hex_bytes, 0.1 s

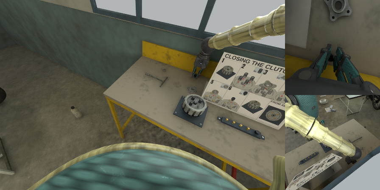R 392 597 682, 0 100 0, -86 0 52, 16. Base. Camera 637, 0 77 63, 100 0 0

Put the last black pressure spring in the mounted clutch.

86180674C800800800ED8800800800
